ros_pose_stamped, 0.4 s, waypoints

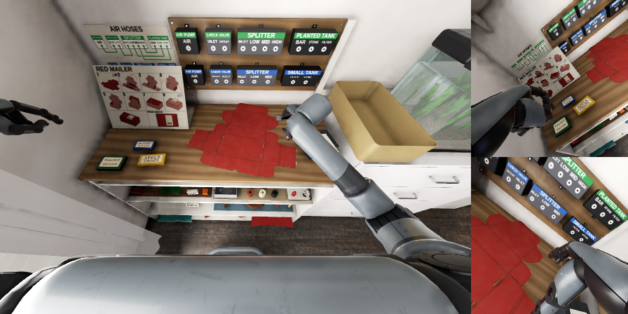R 610 -220 956, 11 -3 -99, 99 -9 12, 96, tips 17 -13 122, 29 106 123, 6 107 125, -18 107 121. L 373 478 1140, 0 0 -100, -100 0 0, 0, tips 35 -77 95, 30 -110 120, 6 -40 64, -13 -38 59. Base. Head 0 55. Camera 122 0 1423, 57 0 -82, 0 -100 0
right_pose: {position: {x: 0.6105, y: -0.2198, z: 0.9558}, orientation: {x: 0.737, y: 0.673, z: 0.033, w: 0.048}}
right_gripper: {position: 0.0960}
right_thumb: {thumb_x: 0.0169, thumb_y: -0.0128, thumb_z: 0.1219}
right_index: {index_x: 0.0291, index_y: 0.1060, index_z: 0.1235}
right_middle: {middle_x: 0.0056, middle_y: 0.1071, middle_z: 0.1246}
right_ring: {ring_x: -0.0180, ring_y: 0.1069, ring_z: 0.1210}
left_pose: {position: {x: 0.3734, y: 0.4778, z: 1.1403}, orientation: {x: 0.707, y: -0.707, z: 0.000, w: 0.000}}
left_gripper: {position: 0.0000}
left_thumb: {thumb_x: 0.0349, thumb_y: -0.0773, thumb_z: 0.0948}
left_index: {index_x: 0.0296, index_y: -0.1103, index_z: 0.1204}
left_middle: {middle_x: 0.0056, middle_y: -0.0398, middle_z: 0.0643}
left_ring: {ring_x: -0.0131, ring_y: -0.0379, ring_z: 0.0592}
base: {forward: 0.0000, left: 0.0000, turn_left: 0.000}
head: {pan: -0.002, tilt: 0.961}

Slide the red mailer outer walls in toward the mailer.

right_pose: {position: {x: 0.5913, y: -0.2347, z: 0.9392}, orientation: {x: 0.771, y: 0.637, z: 0.004, w: 0.003}}
right_thumb: {thumb_x: 0.0168, thumb_y: -0.0127, thumb_z: 0.1219}
right_index: {index_x: 0.0291, index_y: 0.1059, index_z: 0.1235}
right_middle: {middle_x: 0.0056, middle_y: 0.1070, middle_z: 0.1246}
right_ring: {ring_x: -0.0180, ring_y: 0.1068, ring_z: 0.1211}
left_pose: {position: {x: 0.3733, y: 0.4778, z: 1.1404}, orientation: {x: 0.707, y: -0.707, z: 0.000, w: 0.000}}
left_thumb: {thumb_x: 0.0357, thumb_y: -0.0771, thumb_z: 0.0954}
left_index: {index_x: 0.0296, index_y: -0.1101, index_z: 0.1205}
left_middle: {middle_x: 0.0056, middle_y: -0.0399, middle_z: 0.0642}
left_ring: {ring_x: -0.0129, ring_y: -0.0379, ring_z: 0.0591}
base: {forward: 0.0001, left: 0.0000, turn_left: 0.000}
